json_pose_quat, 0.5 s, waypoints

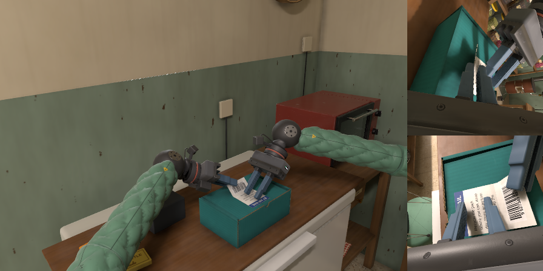R 672 -288 115, 9 71 -70, 99 -12 1, 28. L 740 -275 129, -47 -77 -43, -76 9 65, 6. Base. Camera 230 390 594, 64 -69 -35, -74 -67 -3
{"right": {"position": [0.672, -0.288, 0.115], "rotation": [0.254, -0.688, -0.614, -0.291], "gripper": 0.028}, "left": {"position": [0.740, -0.275, 0.129], "rotation": [0.529, 0.670, -0.517, 0.060], "gripper": 0.006}, "base": [0.000, 0.000, 0.000]}

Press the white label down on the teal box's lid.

{"right": {"position": [0.672, -0.288, 0.112], "rotation": [0.255, -0.690, -0.614, -0.287]}, "left": {"position": [0.744, -0.274, 0.136], "rotation": [0.528, 0.670, -0.518, 0.061], "gripper": 0.013}}
